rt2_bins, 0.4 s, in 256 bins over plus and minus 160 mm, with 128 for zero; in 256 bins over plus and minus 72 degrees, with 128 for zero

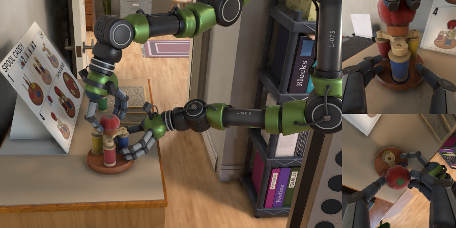R 546 279 1117, -10 -21 -97, -51 -83 23, 49, tips 0 -36 146, 12 30 145, -12 30 145. L 524 255 1019, 70 64 -32, 64 -76 -11, 68, tips 0 44 145, 12 -42 146, -12 -41 146. Base. Camera 267 1151 1629, 12 -87 -47, -99 -16 5

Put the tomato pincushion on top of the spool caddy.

0 126 128 128 124 126 201 144 128 127 128 128 130 128 128 129 128 128 128 128 128 128 128 96 128 128 128 128 128 128 128 128 128 128 128 128
